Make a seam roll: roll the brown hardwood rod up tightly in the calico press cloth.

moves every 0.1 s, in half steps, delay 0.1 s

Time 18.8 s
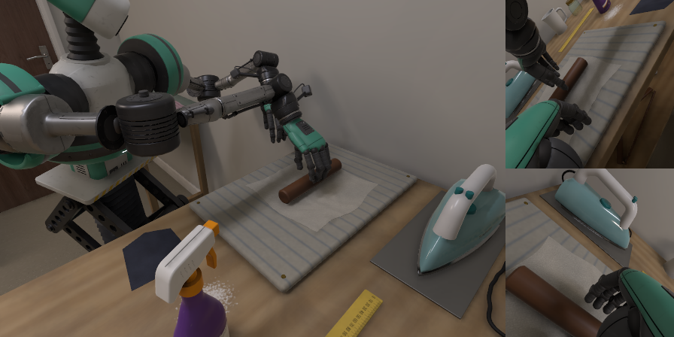C532 R531598408501600501572500431046t515517625i521578625m504578626r487577622l472580610e454545361 L512597457500600500477500597080t515501624i521407626m504406625r488405622l472403606e455578532

R406490492500470500500t500508499i500495500m500496500l500499500 L585500458t500488500i500511500m500512500r500512500l501510503e574506445
R389506490498464501500t499496500i500501500m500499500e470506402 L584500454t500488500i500511500m500512500r500512500l500513502
R389506492498464501500t499496500 L580500455t500495500i500502500m500501500r500505500
R407508494499468503500m500501500 L565500462499502498500t501481497i500509499m500504499r500504500l500507500
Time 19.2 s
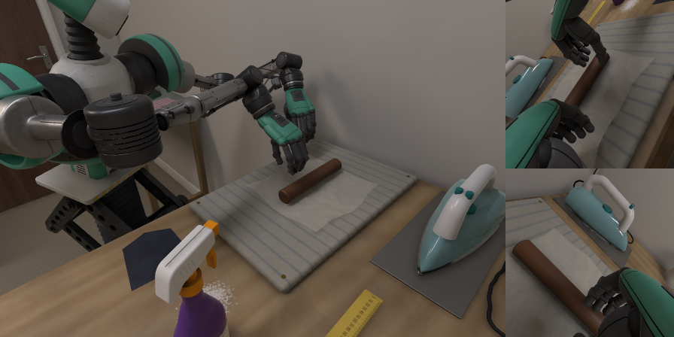C532 R515596407501600500584499445036t515523624i521573625m504574625r487576622l472578610e450544346 L528597449499600500477499597054t515488624i521419626m504419625r488419622l473414609e466579523

R428506495499476503500 L546500475t500499500i500504500m500504500r500503500l500502500
R459504497 L525500487t499500500l500503500
R485502499501496502500 L509500495t500494500i500505500m500502500
Lt500501500i500499500m500501500l500502500
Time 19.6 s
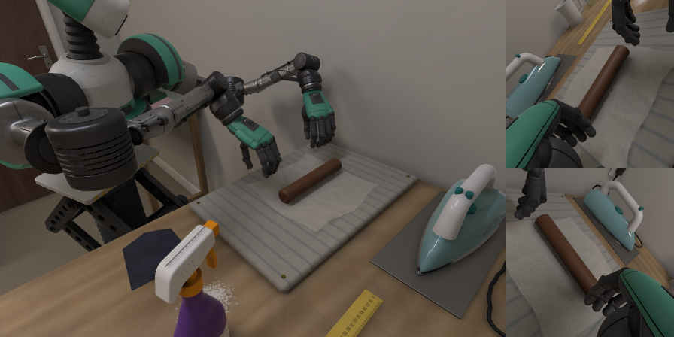C532 R499597406501600500592499460042t515518624i521576625m504575625r487576622l472578610e445545335 L538597443500600500478499598041t515481624i521425626m504424625r488424622l472421609e474581513

Li500499500
R500502500 L500500500
R501518502 L499514498
R503534501 L498530494
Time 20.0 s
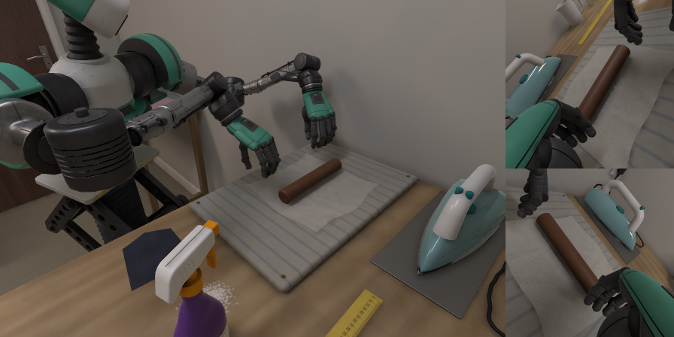C532 R499597406500600500592500461042t515518624i521576625m504575625r487576622l472578610e445545335 L538597443500600500478500598041t515481624i521425625m504425625r488424622l472422609e474581513

R503546501500502500500 L497542492498502501500
R502548499 L498542494
R500540500500502500500 L499534496500502500500
R500526500 L499524498
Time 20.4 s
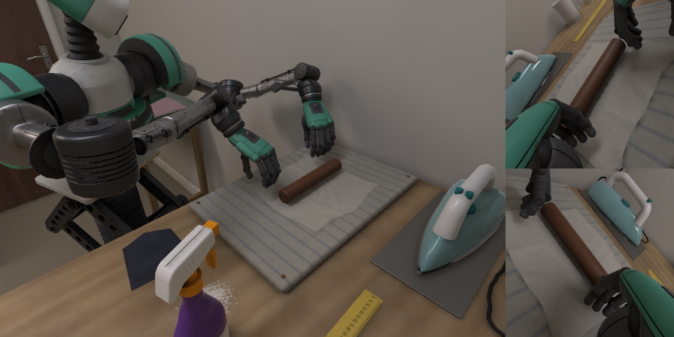C532 R500607406500600500592500460042t515518624i521576625m504575625r487576622l472578610e446549336 L538606442500600500479500598041t515481624i521425626m504425625r488424622l472422609e472584513

R498520501 L499520498
R498518501 L497518499
R500512500
L500502500
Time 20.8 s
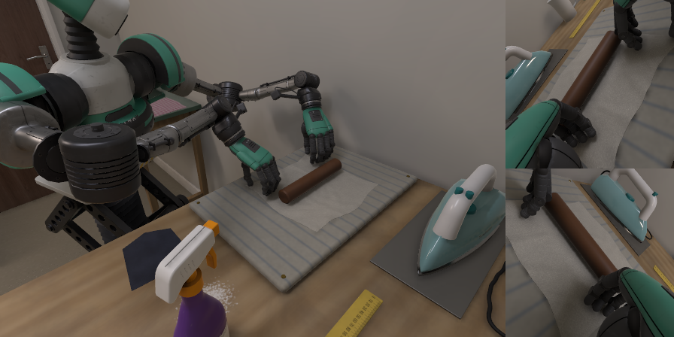C532 R500611406500600500591500459043t514518624i521576625m504575625r487576622l472578610e446551337 L538610441500600500479500598041t515481624i521425625m504425625r488424622l472422609e471585513

hold
Rt501501500
R500506500t501503500i500498500m500498500r500498500l500499500 Lt500498500i500502500m500503500r500503500l500502500
R504506499i500499500m500499500r500495500l500494500 L502502495t500497500m500501500r500507500l500506500
R509506497t501508500i500497500m500498500 L503504490t501492499i500505499m500502499l500506500
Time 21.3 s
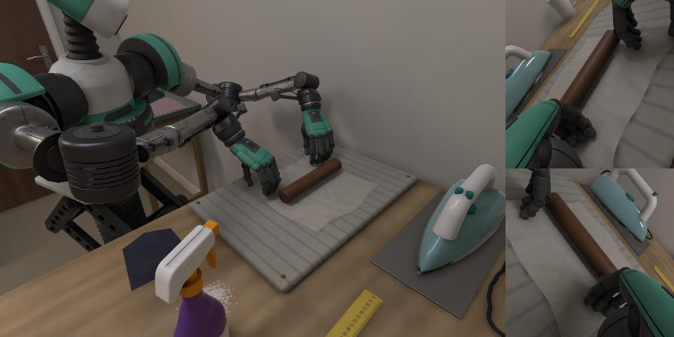C532 R500611406500600500591500459042t514517624i521574625m504574625r487574622l472576610e446551337 L538610441500600500479500598038t515480624i521427625m504426625r488427622l472425609e471585513

R509506495t501510499i500497500 L503504490t501492499i500505499m500502499r500505500l500505500
R509506495i500497500m500499500r500498500 Lt500493499m500502500l500503500
R509506495t501510499i500497500m500498500r500498500l500498500 L502502495i500502500m500502500r500502500l500503500
Rt501508499i500497500m500498500r500497500l500497500 Lt500497500i500502500m500502500r500502500
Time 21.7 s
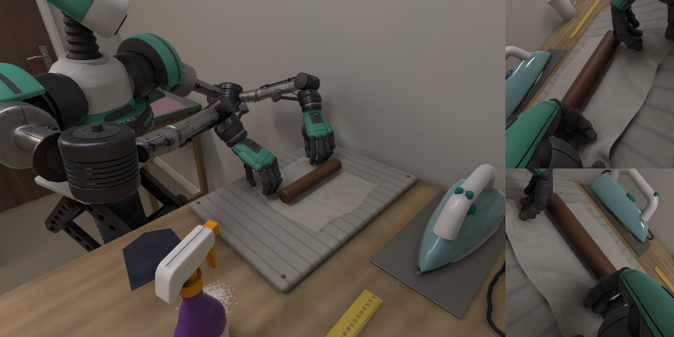C532 R501611406500600500591500459032t515523624i521570625m504571625r487570622l472572610e446551337 L538610440500600500479500598027t516472623i521432624m504429624r488432622l472430609e472585512

R505504496t501507499i500498500m500498500r500497500l500497500 L502502495t500497500i500503500m500502500r500503500l500502500
R505506496i500498500m500498500r500497500l500497500 Lm500502500l500502500
R505504496t501505500i500498500m500498500r500497500l500497500 L503502497t500497499i500502500m500502500r500502500l500503500
R505504496t500504500i500499500m500498500 L501502497i500502500m500502500r500502500
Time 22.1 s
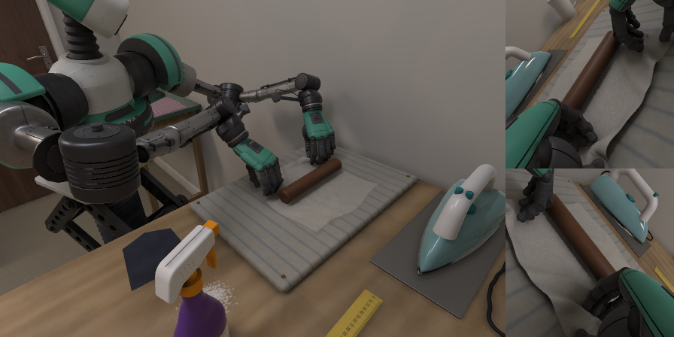C532 R502611405500600500591500459025t515528623i521567625m504568624r487566622l472568610e446551337 L538610439500600500479500598022t516470623i521435624m504431624r488435622l472432609e472585511

R505504496i500498500r500498500l501498500 L501502496t500497500r500502500
R505504496t500505499m500498500r500498500l501498500 L502502495l500501500
R507506495t500506499i500498500m500498500r500498500 L502502495i500501500m500501500r500501500l500502500
Ri500498500m500498500r500498500l500498500 Lt500498499i500501500m500502500r500502500
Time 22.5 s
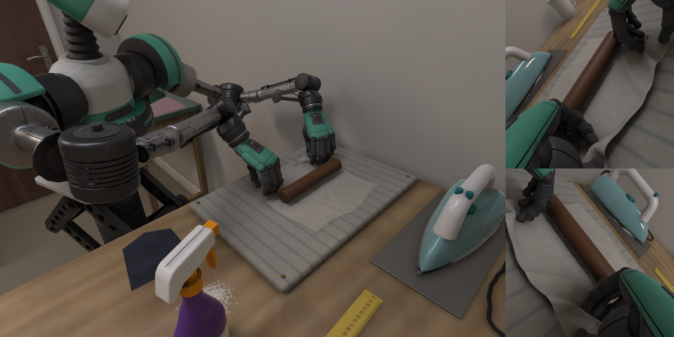C532 R502611405500600500591500459020t515530623i521564625m504566624r487563622l473565610e446551336 L538610438500600500479500598017t516467623i521437624m504433624r488437622l472435609e473586510

R505504496t501505499m500498500r500498500 L502502495i500501500l500502500
R505504496t501505499i500499500l500498500 L502502495i500501500m500502500r500502500
R505504496i500499500m500498500r500498500 Lt500499500
Rt500503500i500499500l500498500
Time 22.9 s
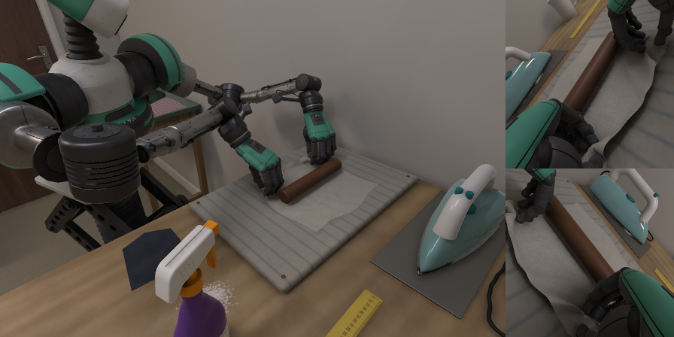C532 R503611405500600500591500459013t516535622i521561624m504563624r487561622l473563610e446551336 L539610437500600500479500598012t516465622i521440624m504436624r488439622l472437609e473586510

Li500500501l501501500
Rt500503500m500499500r500499500l500498500 Lt500499500r500501500
Rt500505499i500498500m500498500r500498500 Lt500496499i500501500m500501500l500501500
R503504497t501509497i500495499m500497500 L501502497t500492498i500504499m500503500r500501500l500501500
Rt501510497i500495499m500497500r500498500l500499500 Lt500492498r500501500l500501500
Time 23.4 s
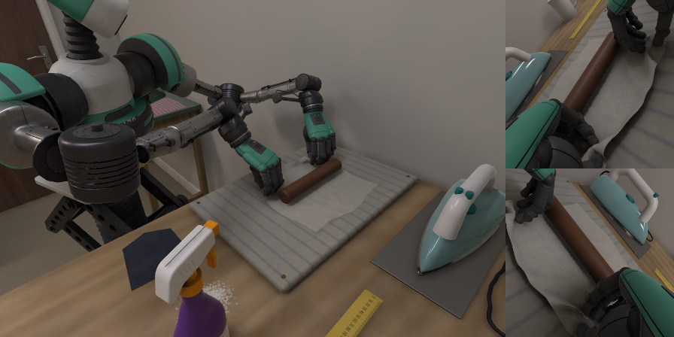C532 R503611404500600500591500459008t516538622i521560624m504561624r487559622l473561610e446551336 L539610437500600500479500598009t516463622i521440624m504437624r488440622l472438609e473586510

R503504497i500496499m500497500r500498500l500498500 L501500497i500504499m500503500r500501500l500502500
Ri500497499 L501500497t501496499i500503499m500502500r500502500l500502500
R501502497t500504499i500497499m500498500r500498500l500498500 L501500496t501496499i500503499m500502500r500502500l500502500
R503502497i500496499 L501500496m500502500r500502500
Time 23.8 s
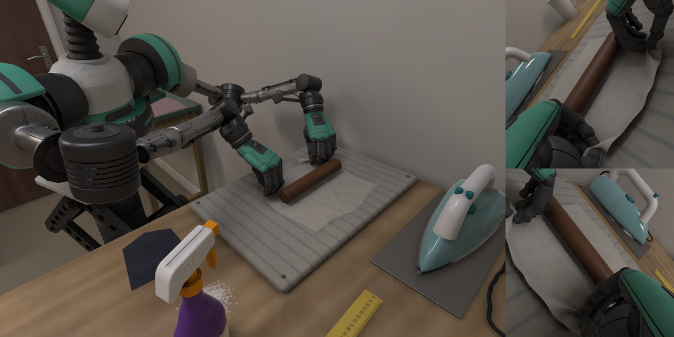C532 R504611404501600500591499459000t517543621i521557624m504558624r487557622l473559610e446551336 L539610437500600500479500598001t516457621i521443624m504440624r488442622l472440609e473586509

Rl500498500 L501500496i500504499l500501500
R503500497m500499500r500499500 L501498496t500496499m500502500r500502500l500502500
R503492497t500505498i500496499m500499500r500499500 L502490495t500495499i499505499
R505480496 L505480496
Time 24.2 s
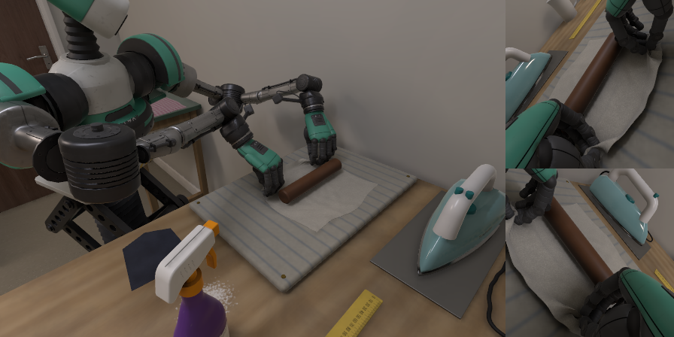C532 R504611404500600500591500459000t516543621i521557624m504557624r487556622l472557610e446551336 L539610436500600500479500598000t516457621i521443624m504442624r488443622l472441609e474586509

R508470493m500499500r500499500l500499500 L508472493t500494498m500502499r500501500l500501500
R509470489t500505499i499495499 L509468489i500506499r500502500l500502500
R506480492m500499500 L506478492i500507498
Rt501505499m500498500r500499500l500499500 Lm500502500
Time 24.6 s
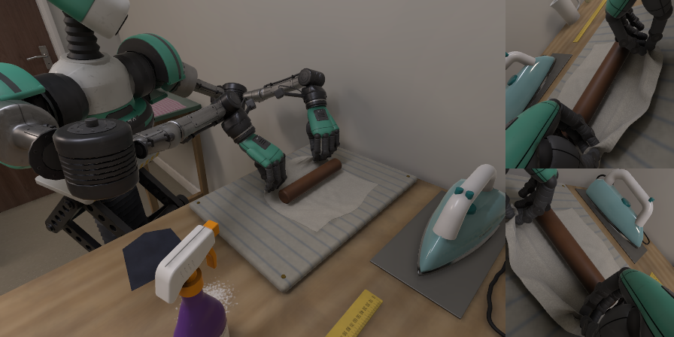C532 R506606402500600500591500459000t516544621i521556624m504556624r487555622l472556610e445548335 L541605434500600500479500598000t516457622i521443625m504443624r488446622l472444609e477584506

R502498499t501506498i500494498r500498500 Lt501493498
Rt501507498m500498500l500498500 L500500500
Ri500493498m500498499r500498500 Li500507498r500501500l500501500
Lt501492497m500502499
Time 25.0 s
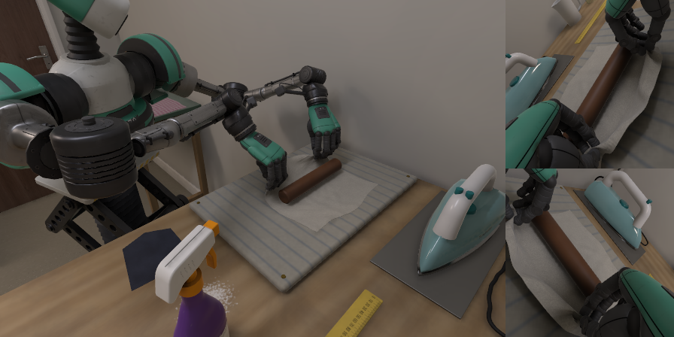C532 R507605402500600500591500459000t516545622i521556625m504554624r487552622l472554610e445548335 L541604434500600500479500598000t516457622i521443625m504444624r488447622l472445609e477584506

Rt501507497m500497499l500499500
Ri499492497r500499500 Li499508497m500503499r500501500l500501500
hold
R499498498 L502498499
R506488487 L509486490
R516476478 L521476480
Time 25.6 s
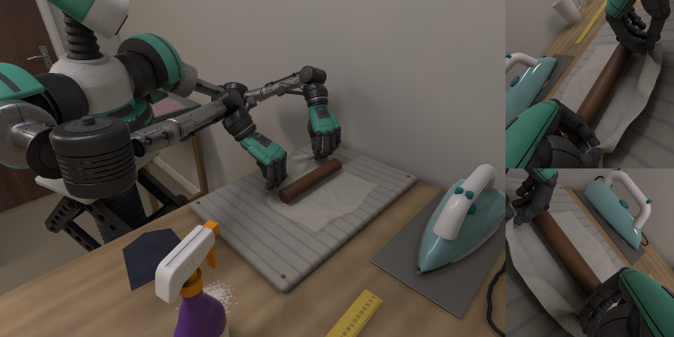C532 R507605402500600500591500459000t515546621i520555625m504554624r487551622l472553610e445548335 L541604434500600500479500598000t516457622i521443625m504445624r488448622l472446609e477584506

R525472468 L528474471
R530476464 L531478468
R533484461 L534484463
R535490460 L536490458
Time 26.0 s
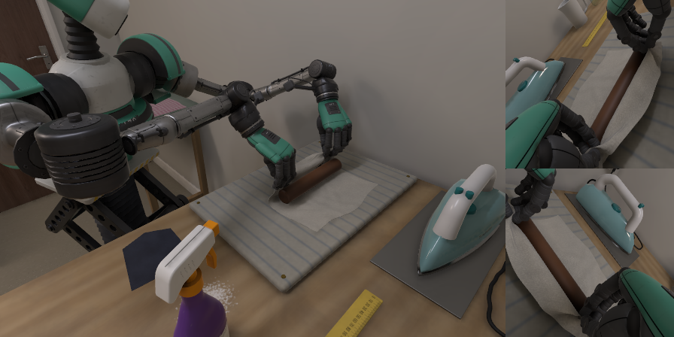C532 R512600395500600500591500459000t515546621i520555625m504554624r487551622l472553610e444545332 L547599428500600500479500598000t516457622i521443625m504445624r488448622l472446609e482581499

R537496460 L537496455
R536498458 L540498456
R536500458 L540500456
R536502458 L538500457
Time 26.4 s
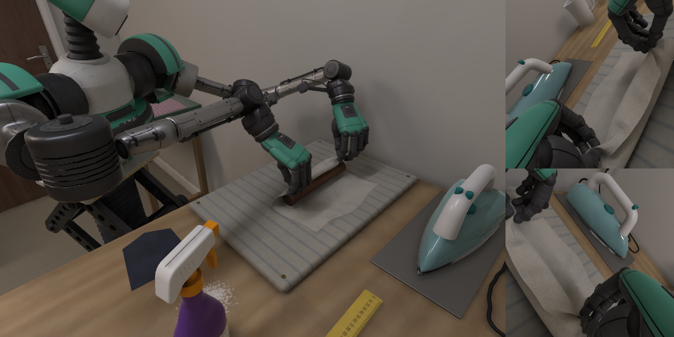C532 R521599385500600500591500459000t515546621i520555625m504554624r487551622l472553610e442545330 L556598417499600500479500598000t516457622i521443625m504445624r488448622l472446609e488576485

R533506461 L535504460
R528512465 L531510466
R524520472 L525520474
R520526478 L520526478
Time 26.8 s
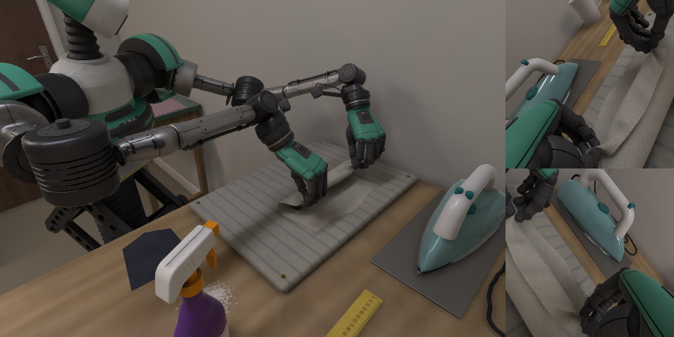C532 R527602378500600500591500459000t515546621i520555625m504554624r487551622l472553610e442546329 L563601410499600500480500598000t516457622i521443625m504445624r488448622l472446609e491572475

R516530484 L516530484
R511530488 L512528487
R507524491 L507524491
R504518494i500493498 L504518494
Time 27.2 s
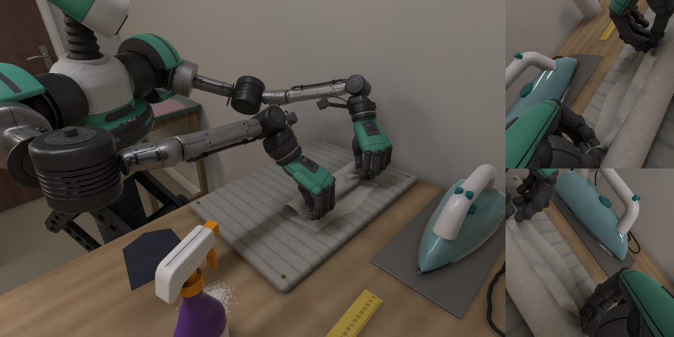C532 R530608375500600500591500459000t515546621i520555625m504554624r487551622l472553610e442549330 L566607407500600500479500598000t516457622i521443625m504445624r488448622l472446609e491571470

R502512495t501500500i500498499m500502500r500504500l500504500 L503512497499498498500t500498499i500503498m500498500r500496500l500496501
R503504497497500497500t500488502i500507500m500510501r500509500l500511500 L505504496497498497500t500510501i500494500m500491501r499488500l499489501
R504498494494500496500t500479503i500513500m500515501r500517500l500514500 L504498494494500496500t499518502i500488500m500487501r500483500l500486500
R504496494494500496500i500513501l500510500 L504496494494500496500t499519502i500488501m500489501r500488500l500491499
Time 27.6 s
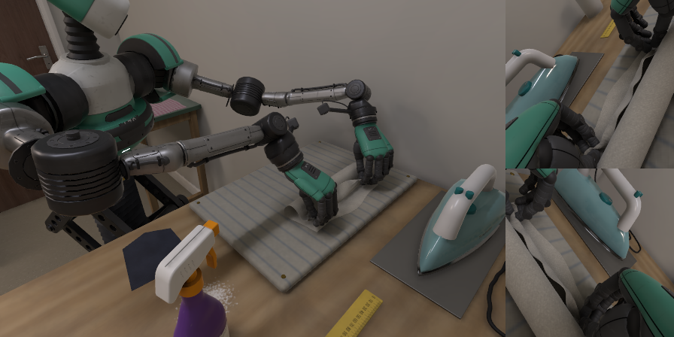C532 R531609374501600499591498459004t515540622i520558625m504560625r487557622l472561610e442550330 L567608406501600499479501598006t516461622i521441625m504439625r487440622l472439610e491571470

R504496494496500495500t500487501r500510500l501508500 L504496494494500496500r500493500l501492499
R504494494496500495500t500493500r500504500l500505500 L506496494494500496500t500506501
R506494494494500496500t500498500 L506494494494500496500t500501501
R508490493492500494500t500499500i500501500m500501500r500501500l500502500 L506490492494500494500t500501500i500498500m500498500r500497500l500497500
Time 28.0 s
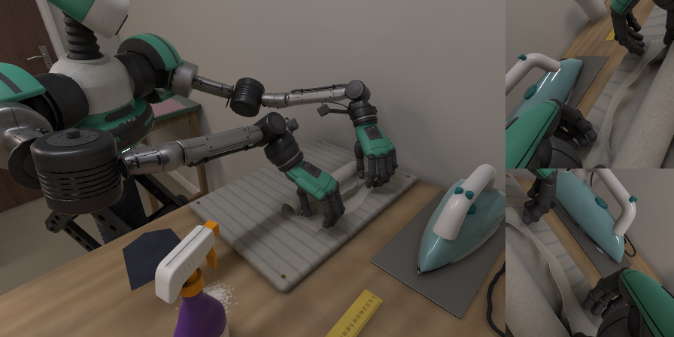C532 R532608372505600495591493460031t515523624i521569625m504569625r487570622l472571610e442549330 L568607405505600494479507598031t515477624i521431625m504431625r487430622l473429609e491572470

R507478491490500491500t500494500i500507500m500507500r500506500l500507500 L507480491490500491500t500506500i500492500m500492500r500492500l500492500
R506462492490500489500t500498500i500503500m500503500r500503500l500503500 L506464492488500489500t500501500i500498500m500498500r500498500l500498500
R499442503488502485500t500493500i500507500m500507500r500507500l500507499 L496442499486498490500t500505500i500495500m500495500r500495500l500495500
R491432518490506482500t500490500i500510500m500510500r500510500l501508500 L482432510483494493500t500509500i500491500m500491500r500492500l500491500
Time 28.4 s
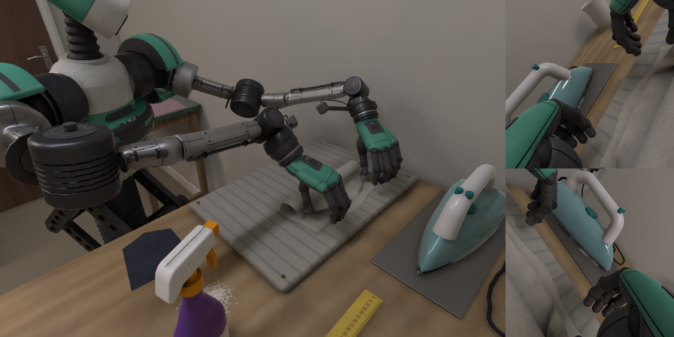C532 R534603371511599489590485460038t515520624i521574625m504573625r487574622l472576610e442547330 L569602403510599488479514597038t515480625i521426625m504426625r487425622l472424609e490573471

R487452530500512481500t500485500i500515500m500515500r500515500l500514499 L469454515480486505500t500515500i500485500m500485500r500486500l501488500
R488482538510516480500t500483500i500516500m500516500r500516500l500513498 L461486516478480516500t500518500i500483500m500483500r500483500l501488499
R491502541516518480500 L460506512478476522500l501492499e475544549
R492506539518520479500m500506500 L461510509481476524500l500495498
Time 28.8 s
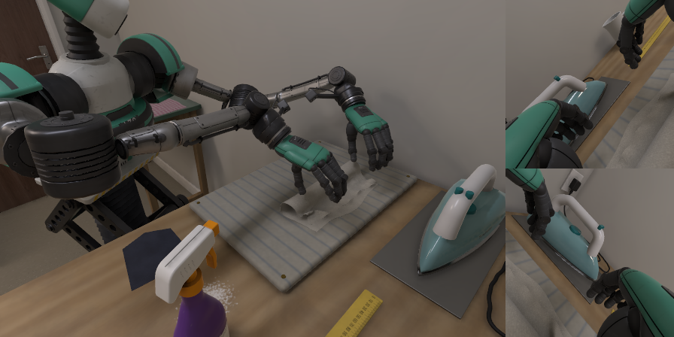C532 R532595378526596490582472450076t515501624i521593626m504592626r487593622l472592608e443545331 L562595405507596473465528589076t515499625i521407626m504407626r487407622l473408608e486582483

R492506532516516484500 L465508508484480520500l499496499
R494502525511512488500 L473504507488486515500
R496500514506506494500 L484502503493492509500
R498502505503502497500
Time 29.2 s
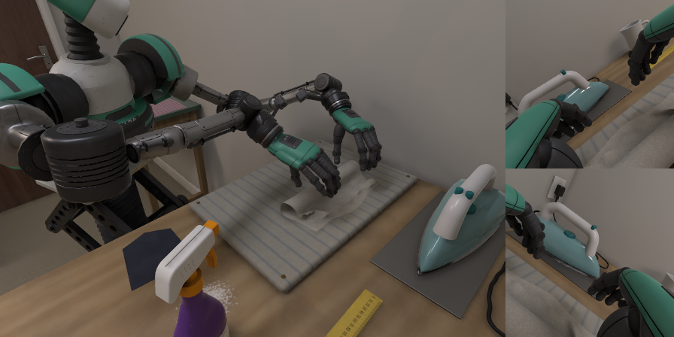C532 R531595384534594495574470441080t515499624i521594626m504594626r487594622l472593607e444547333 L556596406500594465452531582080t515501624i521406626m504406625r487405622l472405607e482587488

hold
L500500500
hold
R501498502e505482507
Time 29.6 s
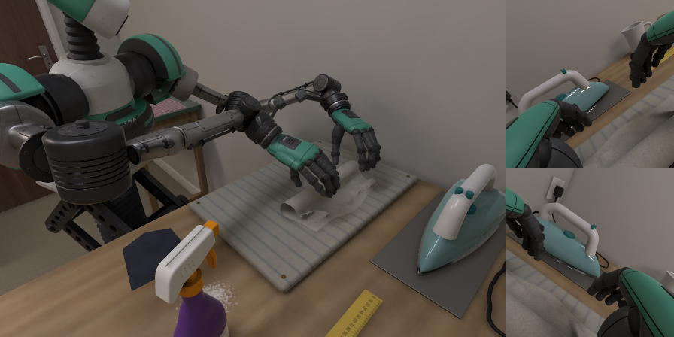C532 R531596384535594496574470440080t515499624i521594626m504594626r487594622l472593607e444548333 L556596406499593464452531582080t515501624i521406626m504406625r487405622l472404607e482587489

Re503454508
Re505444513
R498498501e501440515
Re503446520
